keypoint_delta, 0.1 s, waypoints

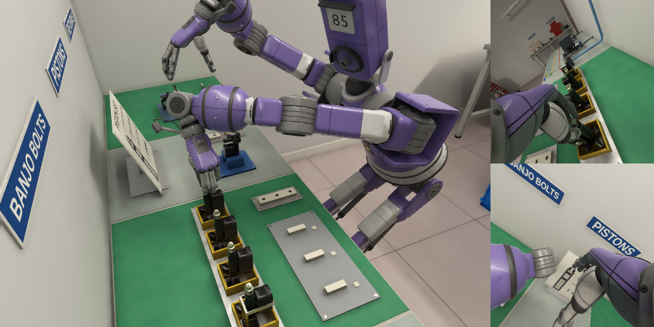R -159 309 844, 0 100 0, -94 0 -35, 96, tips 15 -12 123, 21 106 124, 4 106 125, -13 107 122. L -132 557 656, 1 100 0, -52 1 86, 17, tips 15 -31 124, 24 -63 126, 6 -63 126, -10 -40 66. Base. Camera 1491, -2 59 80, 100 4 0

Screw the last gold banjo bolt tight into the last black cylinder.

R500500500 L501500499498499500499499500t500500500i500500500m500501500r500500500 B500499500
